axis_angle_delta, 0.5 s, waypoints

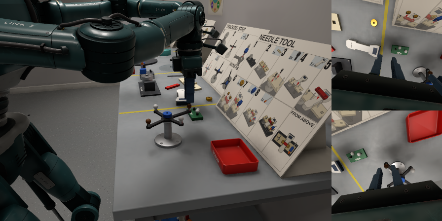R 529 10 121, 0 0 -100, 0 -100 0, 26. L 570 197 133, 0 -1 -100, 0 -100 1, 26. Base. Camera 424 -627 361, 5 91 -40, 100 -7 -4

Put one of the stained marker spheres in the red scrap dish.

right position: 0.2 0.4 -1.5; rotation: 0.28 -0.11 0.95 0.5
left position: 0.0 0.0 0.0
base: 0.0 0.0 0.0
